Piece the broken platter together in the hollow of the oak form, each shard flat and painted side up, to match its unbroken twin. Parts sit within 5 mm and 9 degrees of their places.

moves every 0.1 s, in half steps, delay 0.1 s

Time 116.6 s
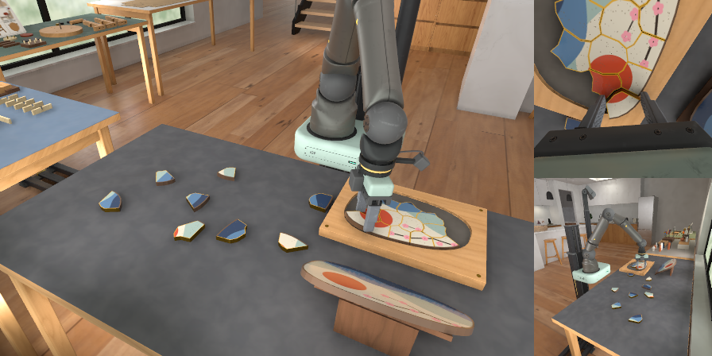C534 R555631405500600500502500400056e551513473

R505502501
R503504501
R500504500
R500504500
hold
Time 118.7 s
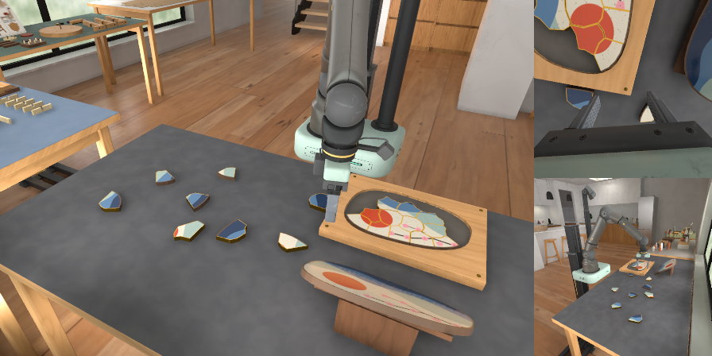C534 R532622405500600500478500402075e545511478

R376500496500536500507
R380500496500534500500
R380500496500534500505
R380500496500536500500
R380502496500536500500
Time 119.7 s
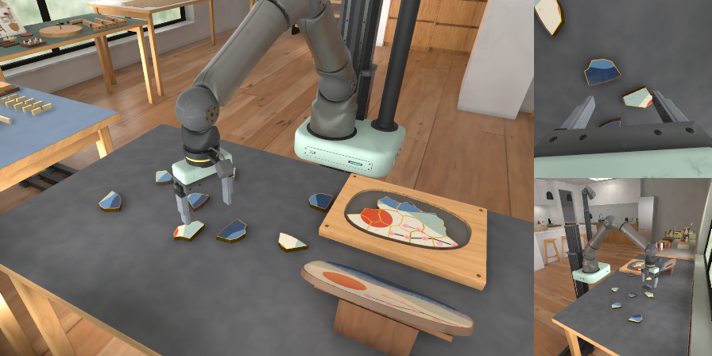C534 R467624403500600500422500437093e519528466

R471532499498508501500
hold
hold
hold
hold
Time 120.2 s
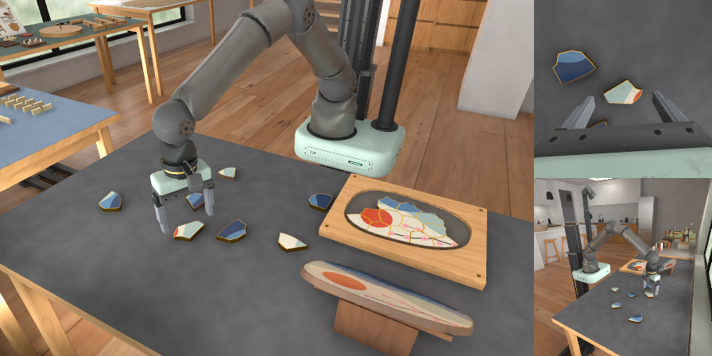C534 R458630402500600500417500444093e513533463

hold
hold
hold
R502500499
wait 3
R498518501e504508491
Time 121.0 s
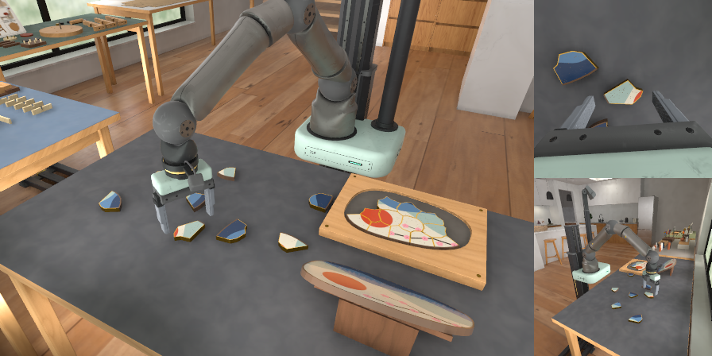C534 R459630402500600500418500443093e514533463

R498532501e502514487
R500534500e497514490
R499526503e494510494
R499516503e496504498
R500506500500500500460
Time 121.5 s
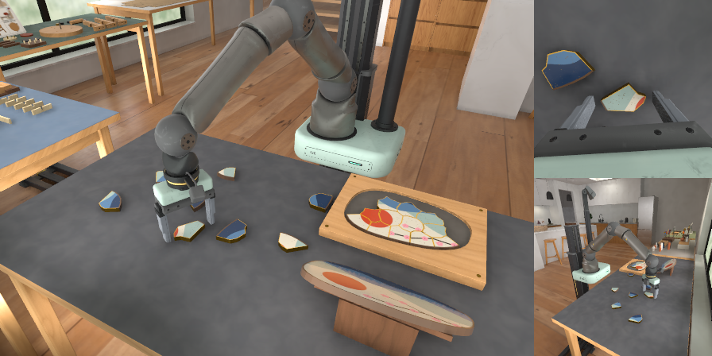C534 R459638403500600500418500443093e513536461

R500500500500500500460
R500500500500500500460
R500500500500500500490
R500498500500500500490
R500490500500500500490
R503478501
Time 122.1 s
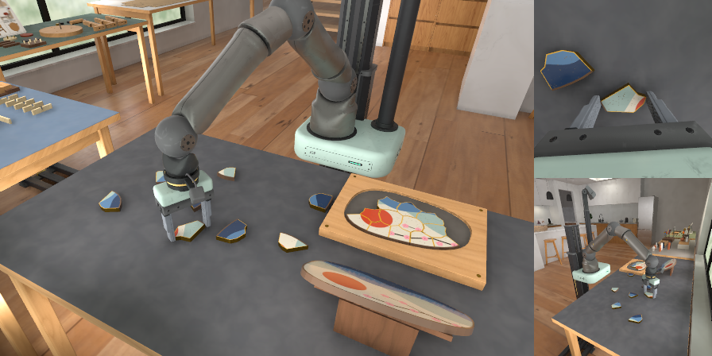C534 R459637403500600500418500443074e513536461

R511460503500496500500
R526448505501488502500
R562448514501472502500
R595456522500458500500
R615468528502450499500
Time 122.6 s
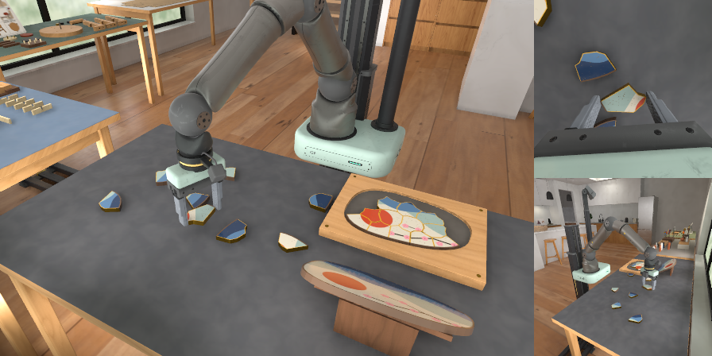C534 R472625405499600500430499428074e522524469

R623484528502448499500
R627494528502446499500
R627498528500444500500
R627500528499444498500
R628500530501446497500
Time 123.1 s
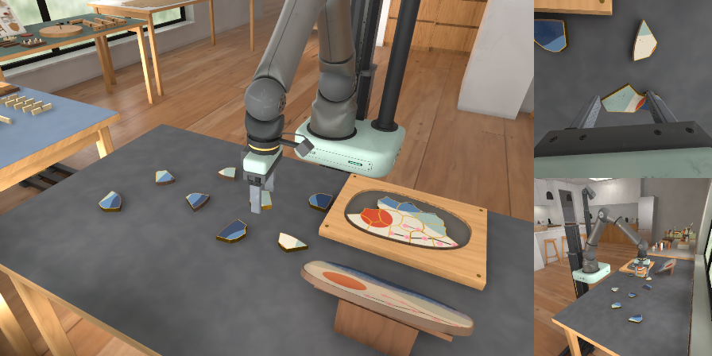C534 R506623413500600499475499403074e536511481

R625500529502446499500
R627500528500446500500
R627500528500444500500
R625502529502446499500
R622508527502448499500
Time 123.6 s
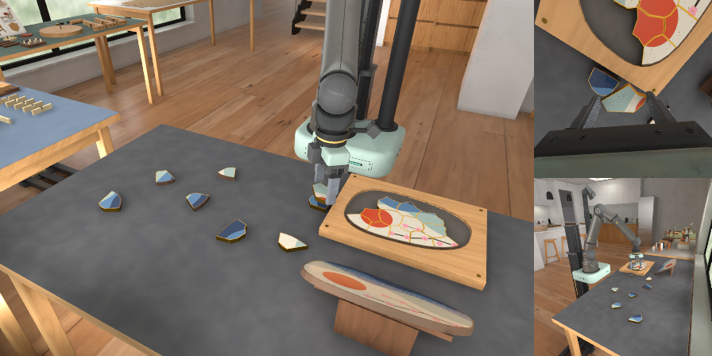C534 R538623420499600500523500403074e545506488

R612514526500452500500
R584524519499464498500
R554530512501476497500
R526522505502488499500
hold
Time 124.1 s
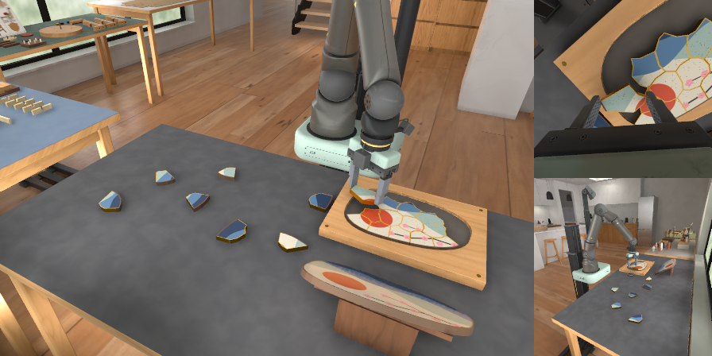C534 R561629426500600500554500416074e551505489

hold
hold
hold
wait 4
R500506500
R503512501
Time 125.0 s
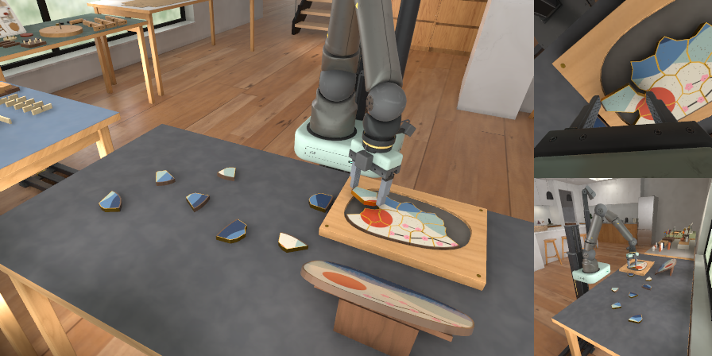C534 R561629426500600500555500416074e551506488

R503512501
R502510499
R502506496
R504504495
R503504498
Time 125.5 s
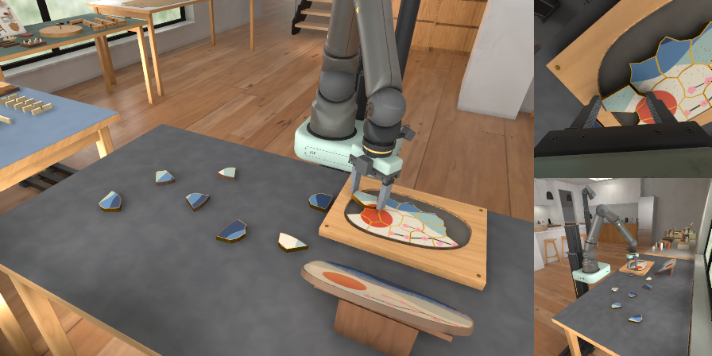C534 R562632425500600500555500416074e551507486

R502504499
hold
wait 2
R500500500500500500510
R500500500500500500508
hold
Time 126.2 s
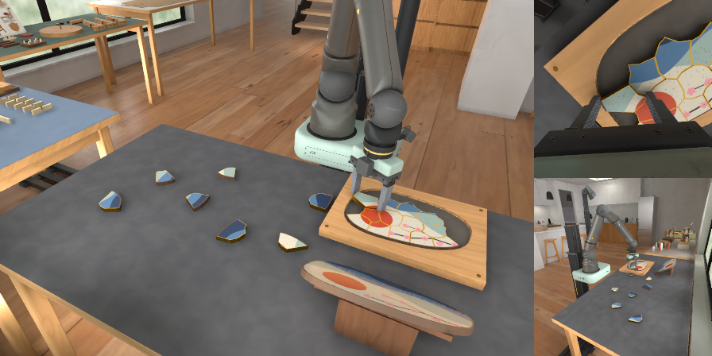C534 R562632425500600500555500416083e551507485

hold
R500494500
R500484500
R492472502500508500500
R479466508500522500500
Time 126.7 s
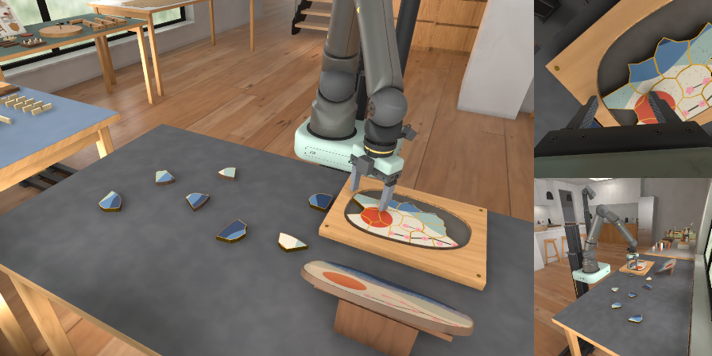C534 R562631425500600500555500416082e551506486

R463468516500542500500
R446476523500562500500
R432484527500572500497
R427490530500578500500
R427494530500580500500
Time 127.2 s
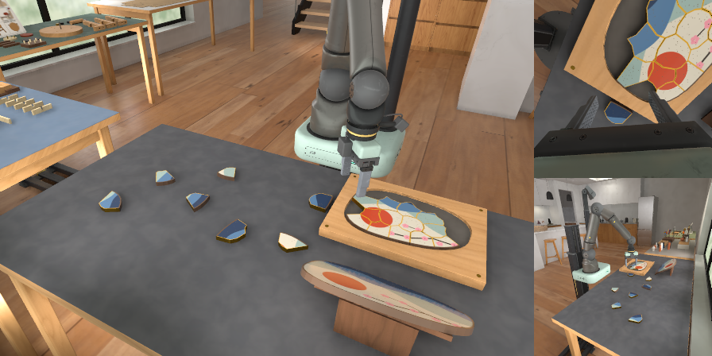C534 R550623430500600500513500401078e550503496

R428496532500580500500
R427498530501580502500
R427500530501580502500
R427500530500580500497
R427500530500580500500
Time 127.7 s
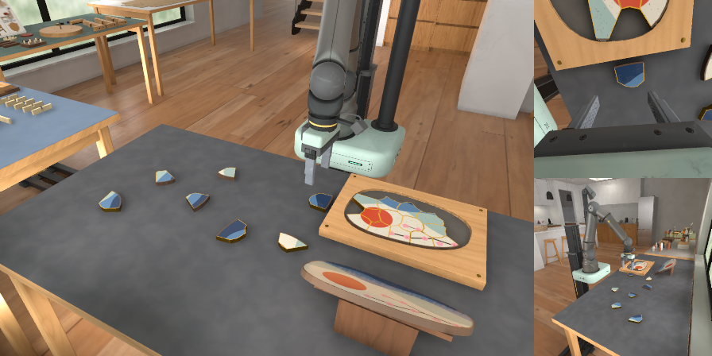C534 R530623438500600500440500420079e548501501

R427500530500580500500
R427500530500580500500
R427500530501580502500
R428500528501580502500
R429500529500580500500
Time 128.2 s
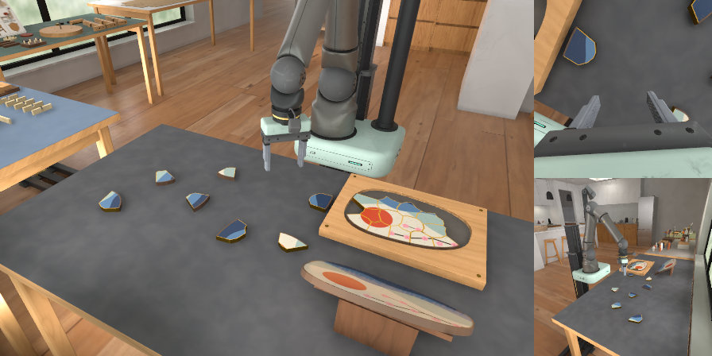C534 R510622447500600500401500484076e545501503

R428502532500580500500e486506485
R427506530500580500500
R428506528500580500500
R430510531500578500500
R432516530500574500500
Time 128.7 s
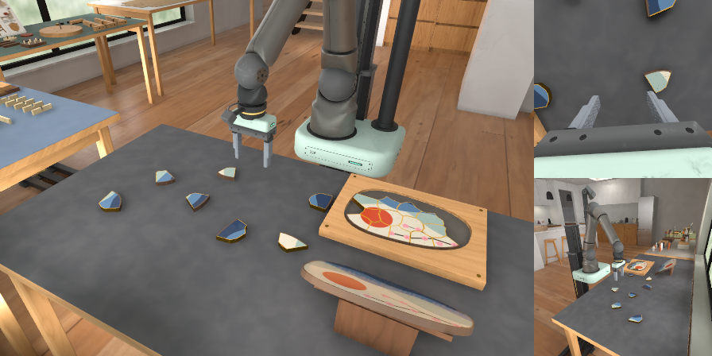C534 R490623455500600500418500558076e540503499

R442526524500562500500
R458534516501546502500
R476530510501528502500
hold
R498502501
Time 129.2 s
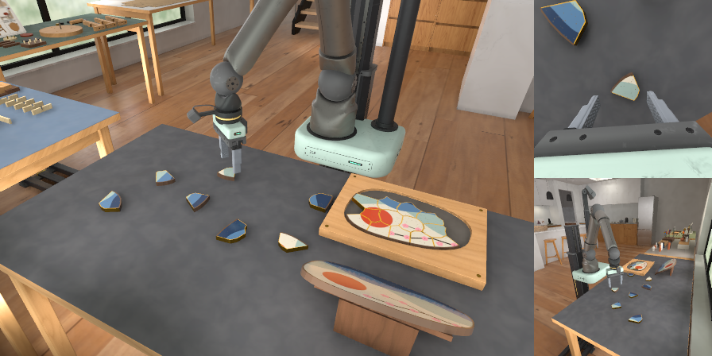C534 R477630461500600500457500590076e533507491

hold
hold
R501516502500500500497
R501532502
R501534502
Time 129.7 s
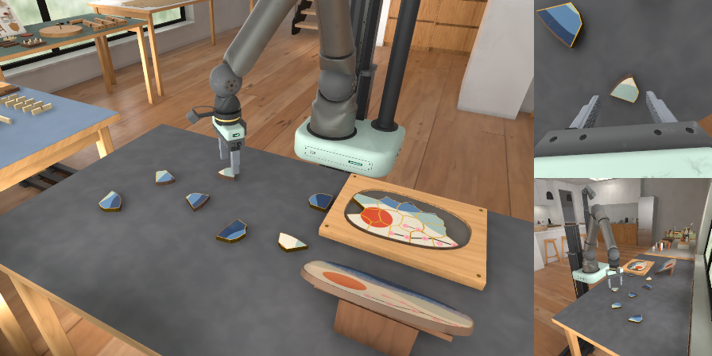C534 R477632461500600500458500591073e532508490

R501526502
R500514500
R500506500500500500460
R500500500500500500460
R500500500500500500490
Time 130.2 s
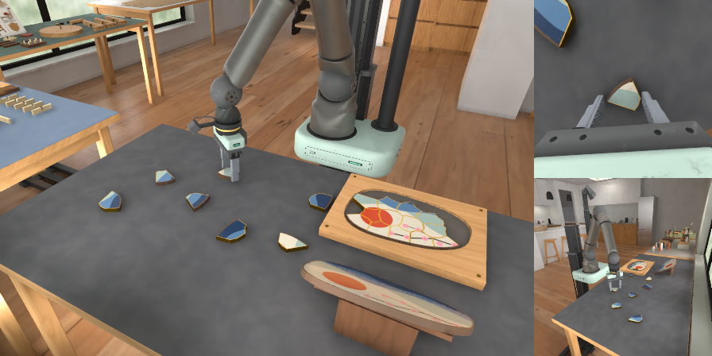C534 R477638461500600500458500591055e529510487

R500500500500500500490
R500498500500500500490
R500490500
R502478499
R509462495500498500500
R523450488500492500500
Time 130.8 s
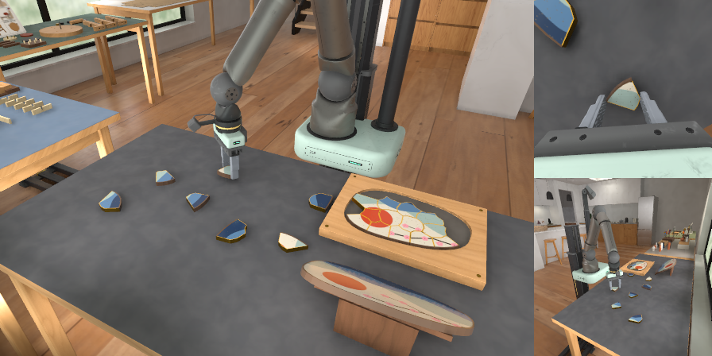C534 R477635461500600500458500591054e530509488

R553448472500484500500
R582454457500478500500
R602470448500472500500
R611484444500470500500
R613494443501470497500
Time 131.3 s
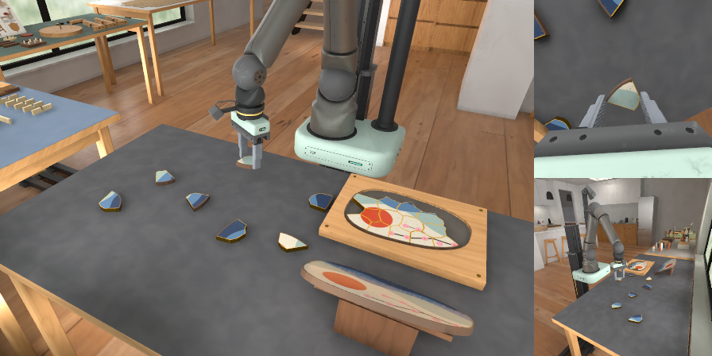C534 R494623452499600500443500582054e542503498

R613498443501470497500
R612500441500468500500
R615500442500468500500
R613500443499470498500
R613500443499470498500
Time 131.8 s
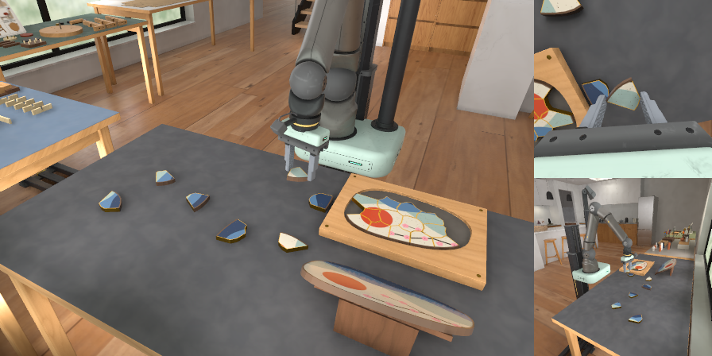C534 R528623435499600500420499560054e552502496

R613500443499468498500
R612500441500468500500
R612500441500470500500
R615500442499470498500
R612500441499468498500e538520458
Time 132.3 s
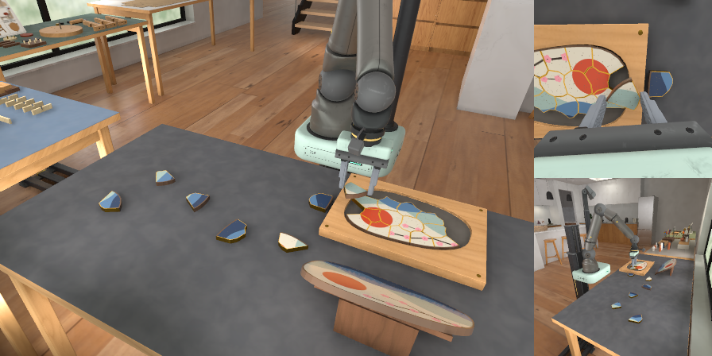C534 R556622420499600500407499537054e558505489

R612500441500468500500
R615502442500470500500
R611504444499470498500
R607510444499470498500
R598516450499472498500
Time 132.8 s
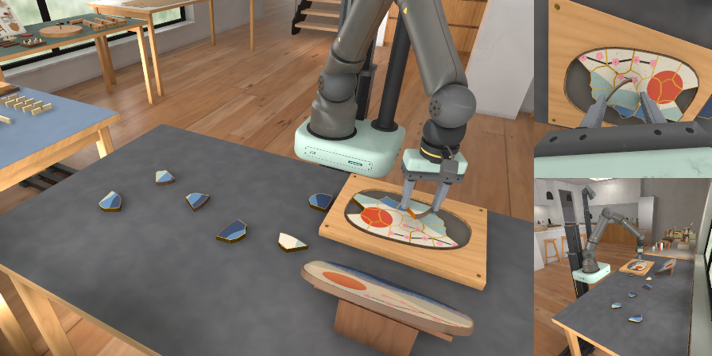C534 R587623405500600500400500508054e568512476

R575526461500480500500
R546530476498488501500
R523520488499494498500
R507506496499498498500
hold
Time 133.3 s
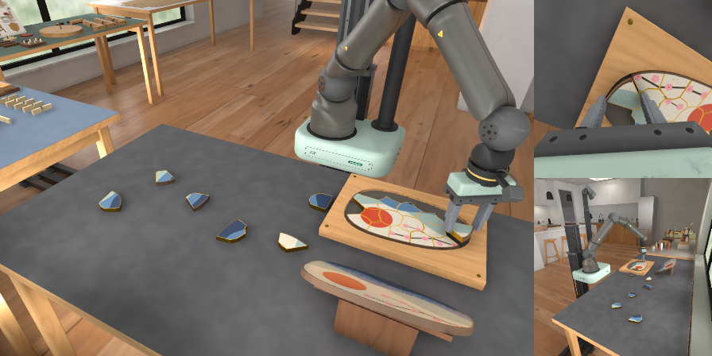C534 R605629396500600500400500491054e576521466

R498500501
hold
R498504501
R500510500500498500500
R500512500
R498512501
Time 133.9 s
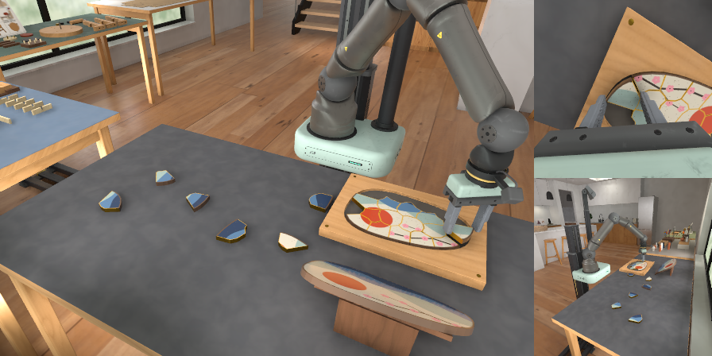C534 R604630396500600500400500491054e576521465

R497508499
R497504499
R497502499
R498504501
hold
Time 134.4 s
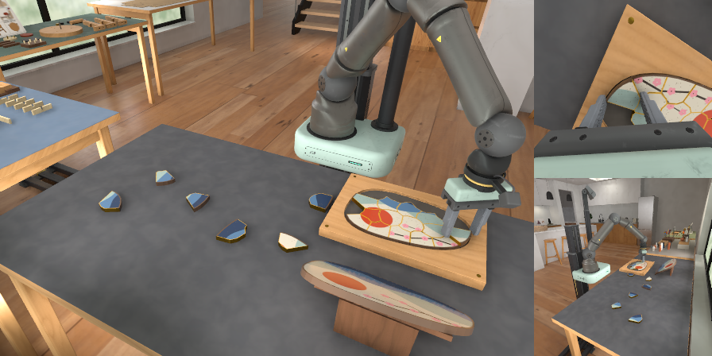C534 R604632396500600500400500490054e576522465

hold
hold
R500500500500500500510
R500500500500500500508
hold
hold
